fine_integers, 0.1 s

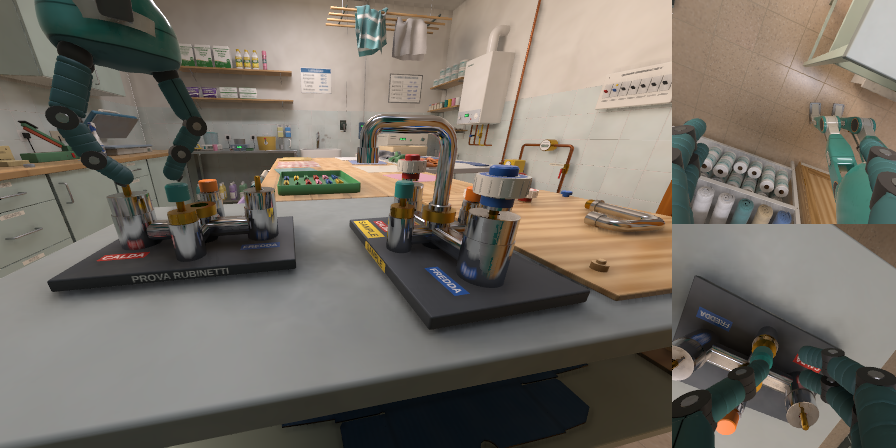R 493 -3 986, -1 4 -100, -20 98 4, 25, tips 0 -21 146, 12 20 147, -12 20 147. L 301 380 1116, 0 0 -100, 0 -100 0, 126, tips 0 75 145, 12 -74 147, -12 -74 147. Base. Head -30 20. Camera 184 -47 1013, 81 -47 -34, -50 -87 0
49324,-292,98572,3182,-31236,-622,2469,0,-2133,14582,1152,2048,14686,-1152,2044,14689,30089,38009,111625,-31389,16,-63,12610,0,7514,14544,1151,-7404,14655,-1151,-7404,14655,0,0,0,-5231,3488

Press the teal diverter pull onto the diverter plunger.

49323,-292,97873,3190,-31247,-654,2449,0,-2134,14579,1151,2060,14681,-1152,2056,14684,30087,38012,111626,-31390,14,-64,12610,0,7514,14544,1152,-7404,14655,-1152,-7404,14655,-4,-20,0,-5236,3488
